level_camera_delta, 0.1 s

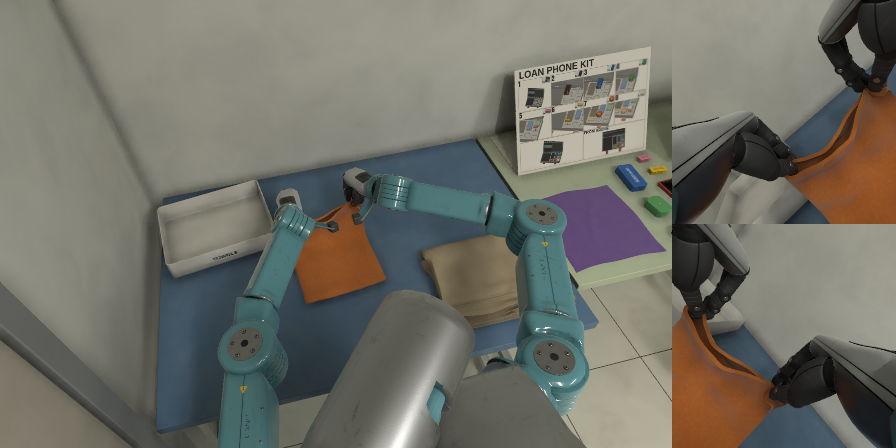R -7 840 831, -16 94 29, -45 -33 83, 0, tips 15 36 125, 21 53 126, 5 49 126. L -152 844 777, -8 95 32, 25 33 -91, 0, tips 15 -39 125, 21 -49 125, 4 -50 126. Base. Camera 1781, -4 75 66, 100 6 0

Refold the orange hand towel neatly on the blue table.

R505503489500500500500t502520493i499486495m500493496 L504503488500500500500t502477491i499516493m501508496
